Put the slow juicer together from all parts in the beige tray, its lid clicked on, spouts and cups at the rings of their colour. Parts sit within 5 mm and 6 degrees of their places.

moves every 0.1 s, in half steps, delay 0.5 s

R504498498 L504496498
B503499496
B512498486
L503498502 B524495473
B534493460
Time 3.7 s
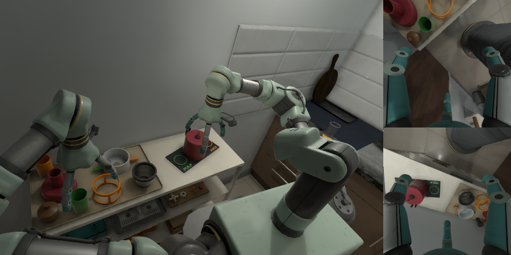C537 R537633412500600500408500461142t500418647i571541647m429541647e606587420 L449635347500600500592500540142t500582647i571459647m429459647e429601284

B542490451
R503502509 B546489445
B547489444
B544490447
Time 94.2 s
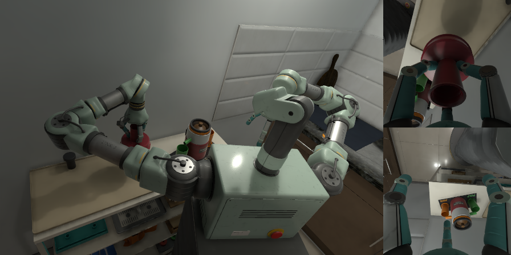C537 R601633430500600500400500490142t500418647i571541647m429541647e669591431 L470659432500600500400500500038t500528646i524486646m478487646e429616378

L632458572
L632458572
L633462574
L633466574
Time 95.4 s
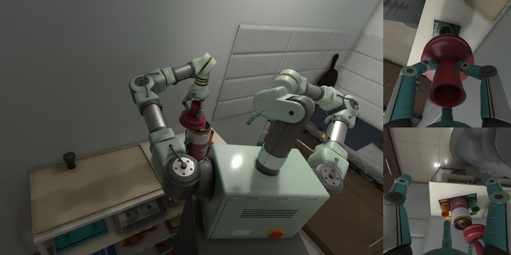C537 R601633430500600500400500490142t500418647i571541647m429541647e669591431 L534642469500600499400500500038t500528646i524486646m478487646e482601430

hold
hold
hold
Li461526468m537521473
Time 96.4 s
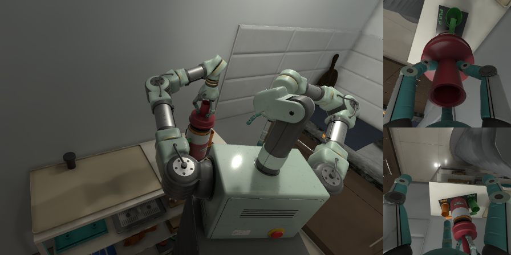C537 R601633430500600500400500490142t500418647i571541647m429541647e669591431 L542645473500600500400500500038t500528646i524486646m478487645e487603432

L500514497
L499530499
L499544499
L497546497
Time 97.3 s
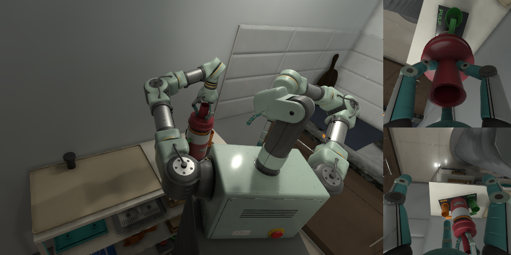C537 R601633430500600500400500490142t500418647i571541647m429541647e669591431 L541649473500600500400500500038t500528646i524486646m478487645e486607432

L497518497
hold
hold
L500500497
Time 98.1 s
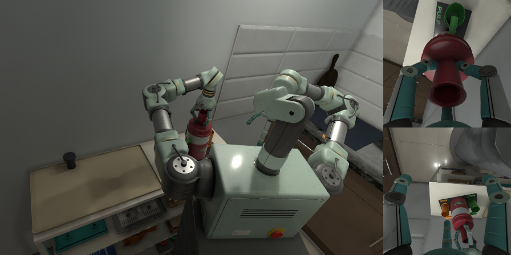C537 R601633430500600500401500490142t500418647i571541647m429541647e669591431 L541658473500600500400500500038t500528646i524486646m478487645e485612432

L498522496
L498528496
hold
L499526499i460523471m537522472
hold
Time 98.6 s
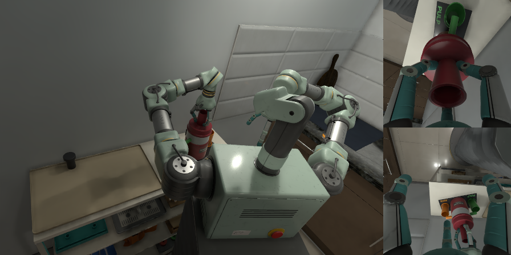C537 R601633430500600500401500490142t500418647i571541647m429541647e669591431 L541658473500600500400500500038t500528646i524486646m478487645e485613432

hold
L498510496
L498500496t500474488i468519481m530517481
L498496496t500491497i488507496m511507496
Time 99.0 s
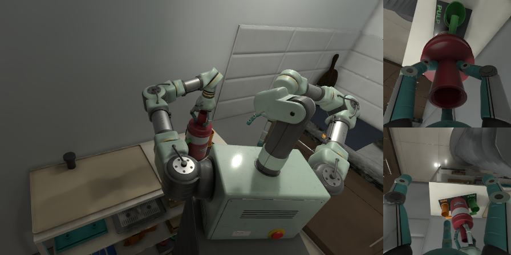C537 R601632430500600500401500490142t500418647i571541647m429541647e669591431 L541659473500600501400500500038t500528646i524486645m478487645e485613432

Lt500501500i500500501m500500501
Lt500502500i501499500m499499500
Lt500503500i502499500m498499500
Lt500503499i502499499m497499499
Lt500507500i507497500m492496500
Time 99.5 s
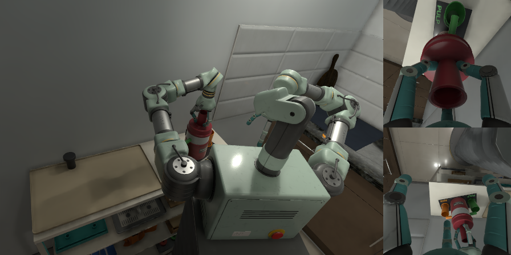C537 R601633430500600500400500490142t500418647i571541647m429541647e669591431 L541659473500600500400500500038t500528645i523486645m478487645e485613433

Lt500505501i506497500m491495500
Lm494496501
hold
hold
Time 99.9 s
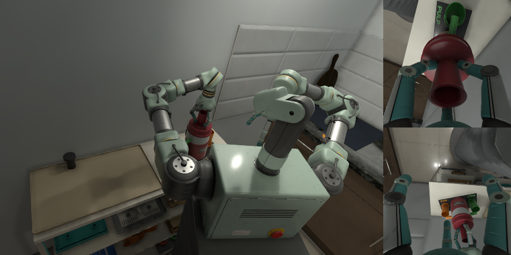C537 R601633430500600500400500490142t500418647i571541647m429541647e669591431 L541659473500600500400500500044t500532646i526484646m475485646e485613432

hold
L499476499m501501500
L499452499501500501500
L500428497504500501500
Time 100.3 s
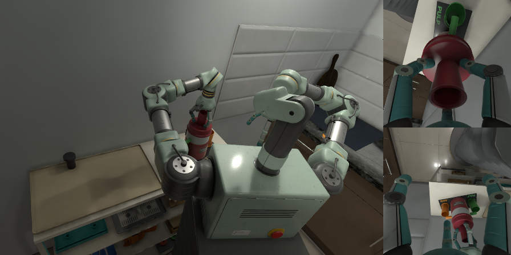C537 R601633430500600500401500490142t500418647i571541647m429541647e669591431 L541659473500600500400500500058t500537646i531482646m468481646e485613432

L500418494
L498412496504500501500
L491410495503500503500t500503500i503499500m498499500
L469416493503500503500
L439428490503500503500
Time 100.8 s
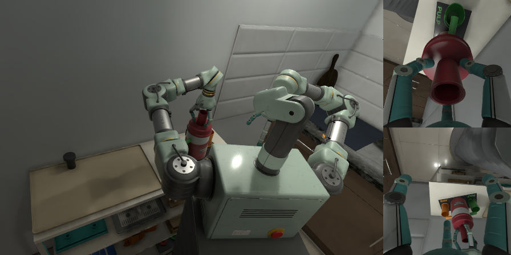C537 R601633430500600500400500490142t500418647i571541647m429541647e669591431 L541655473500600500400500500058t500537647i532481646m468481647e486609432

L403452481504500501500e432474467
L377476471504500501500e403498457
L362498460504500501500
L359514452503500503500
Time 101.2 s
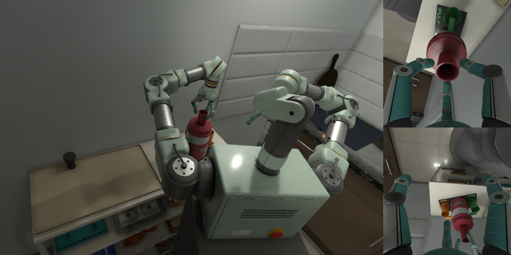C537 R601633430500600500400500490142t500418647i571541647m429541647e669591431 L541642473499600502400499500060t500538647i533481646m467481647e486599431

L360526445503500503500
L364534438503500503500
L370540432503500503500
L374542427503500503500
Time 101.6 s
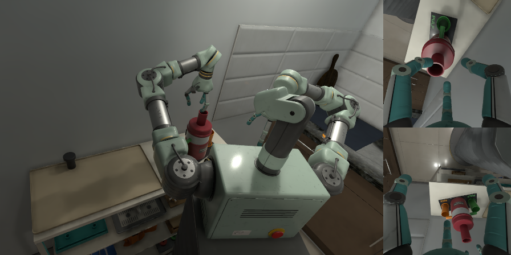C537 R601633430500600500401500490142t500418647i571541647m429541647e669591431 L529635471498600504400498500063t500540647i535480646m466480647e478595426

L377546424503500503500
L378546423503500503500
L378548423503500503500
L381550423503500503500
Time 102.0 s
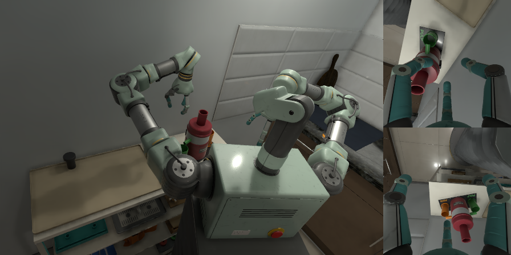C537 R601633430500600500400500490142t500418647i571541647m429541647e669591431 L507638464497600506400497500063t500540647i535480646m466480647e459599416

L381552423503500503500
L384552423503500503500
L382552424
L379552427
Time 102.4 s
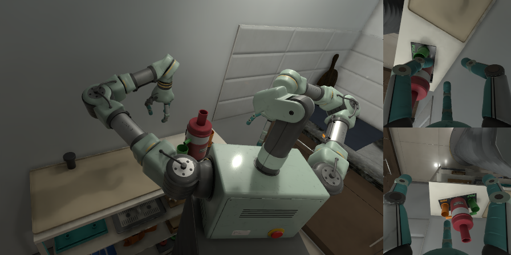C537 R601633430500600500401500490142t500418647i571541647m429541647e669591431 L487645453496600508400496500063t500540647i535480646m466480647e442605400

L378554431
L376554434
L376554440
L373554446
